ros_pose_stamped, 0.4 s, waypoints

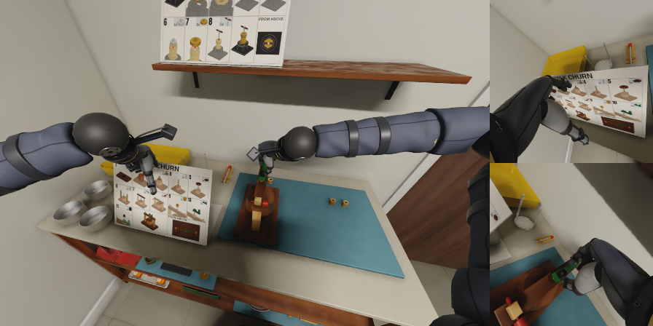R 550 -144 282, 17 3 -99, 97 16 17, 16, tips 15 25 124, 15 69 125, 7 43 74, -10 40 66, -21 39 59. L 521 200 316, 0 0 -100, -96 -26 0, 96, tips 15 13 123, 24 -106 124, 6 -106 125, -10 -40 66, -21 -39 59. Base. Camera 135 -13 649, 77 -12 -63, -15 -99 0
right_pose: {position: {x: 0.5502, y: -0.1441, z: 0.2824}, orientation: {x: 0.646, y: 0.758, z: 0.064, w: 0.054}}
right_gripper: {position: 0.0157}
right_thumb: {thumb_x: 0.0149, thumb_y: 0.0253, thumb_z: 0.1241}
right_index: {index_x: 0.0155, index_y: 0.0689, index_z: 0.1253}
right_middle: {middle_x: 0.0066, middle_y: 0.0431, middle_z: 0.0742}
right_ring: {ring_x: -0.0097, ring_y: 0.0403, ring_z: 0.0658}
right_little: {little_x: -0.0211, little_y: 0.0395, little_z: 0.0595}
left_pose: {position: {x: 0.5209, y: 0.2004, z: 0.3161}, orientation: {x: 0.795, y: -0.606, z: 0.001, w: 0.002}}
left_gripper: {position: 0.0960}
left_thumb: {thumb_x: 0.0148, thumb_y: 0.0127, thumb_z: 0.1228}
left_index: {index_x: 0.0239, index_y: -0.1061, index_z: 0.1240}
left_middle: {middle_x: 0.0065, middle_y: -0.1062, middle_z: 0.1253}
left_ring: {ring_x: -0.0099, ring_y: -0.0402, ring_z: 0.0660}
left_little: {little_x: -0.0214, little_y: -0.0387, little_z: 0.0594}
base: {forward: 0.0000, left: 0.0000, turn_left: 0.000}

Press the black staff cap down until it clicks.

right_pose: {position: {x: 0.5497, y: -0.1453, z: 0.2848}, orientation: {x: 0.645, y: 0.756, z: 0.085, w: 0.073}}
right_gripper: {position: 0.0155}
right_thumb: {thumb_x: 0.0151, thumb_y: 0.0251, thumb_z: 0.1241}
right_index: {index_x: 0.0154, index_y: 0.0684, index_z: 0.1253}
right_middle: {middle_x: 0.0066, middle_y: 0.0435, middle_z: 0.0740}
right_little: {little_x: -0.0208, little_y: 0.0395, little_z: 0.0596}
left_thumb: {thumb_x: 0.0149, thumb_y: 0.0126, thumb_z: 0.1228}
left_index: {index_x: 0.0238, index_y: -0.1054, index_z: 0.1239}
left_middle: {middle_x: 0.0064, middle_y: -0.1064, middle_z: 0.1253}
left_ring: {ring_x: -0.0098, ring_y: -0.0404, ring_z: 0.0665}
left_little: {little_x: -0.0212, little_y: -0.0386, little_z: 0.0593}
